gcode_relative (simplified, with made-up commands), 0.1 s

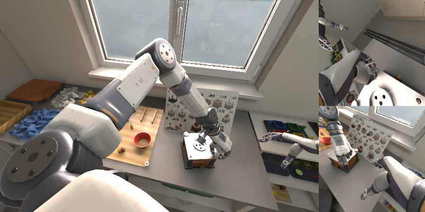R 633 -102 223, -34 26 -90, 61 79 0, 96, tips 15 -12 123, 21 106 124, 4 106 125, -13 107 122, -28 104 102. L 531 65 129, 0 0 -100, -20 98 0, 17, tips 15 -31 124, 24 -63 125, 6 -63 125, -10 -43 56, -22 -41 51. Base. Camera 111 56 754, 53 49 -69, 68 -74 0

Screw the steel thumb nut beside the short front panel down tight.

T2 G91 G1 X-0.1 Y-1.0 Z0.4 A-0.1 B-0.2 C-10.7 S2.2
